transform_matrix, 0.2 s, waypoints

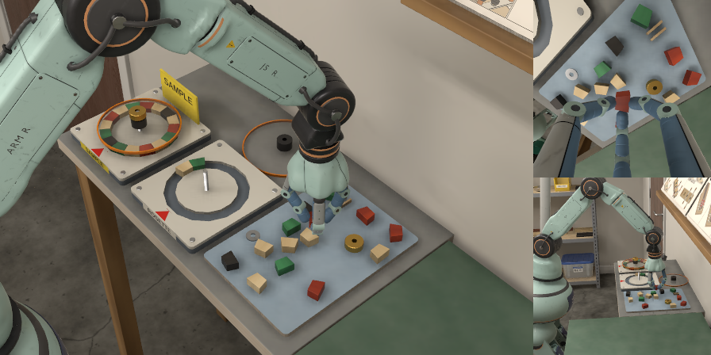R 495 -117 83, 1 1 -100, 40 -91 0, 16, tips 0 -18 146, 15 10 146, -11 6 144. Base. Camera -82 -757 1002, 43 58 -69, 80 -60 -1
matrix: 0.914 0.405 0.013 0.495 0.404 -0.915 0.006 -0.117 0.015 0.000 -1.000 0.083; gripper: 0.016; thumb: 0.000 -0.018 0.146; index: 0.015 0.010 0.146; middle: -0.011 0.006 0.144
base: 0.000 0.000 0.000

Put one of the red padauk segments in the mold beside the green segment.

matrix: 0.459 0.887 0.049 0.489 0.886 -0.461 0.053 -0.001 0.069 0.019 -0.997 0.089; gripper: 0.002; thumb: 0.000 -0.014 0.145; index: 0.012 0.003 0.143; middle: -0.011 0.006 0.143
